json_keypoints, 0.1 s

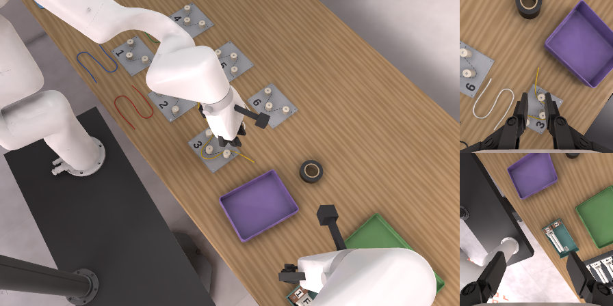R 342 -285 1093, -5 19 -98, 87 -48 -14, 89. L 424 81 917, 17 -29 -94, -80 -60 4, 26. Camera 170 -253 1808, 22 31 -92, 83 -55 2
{"right": {"points": [348.4, -308.6, 1210.3, 295.0, -259.3, 1100.3, 389.6, -311.1, 1085.1]}, "left": {"points": [403.8, 115.6, 1030.1, 405.7, 66.7, 918.1, 442.7, 94.3, 916.2]}}

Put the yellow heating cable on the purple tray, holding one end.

{"right": {"points": [347.7, -311.2, 1210.9, 294.1, -262.3, 1100.8, 388.8, -314.1, 1085.7]}, "left": {"points": [412.4, 95.4, 986.0, 413.4, 43.1, 875.5, 454.1, 65.1, 875.2]}}
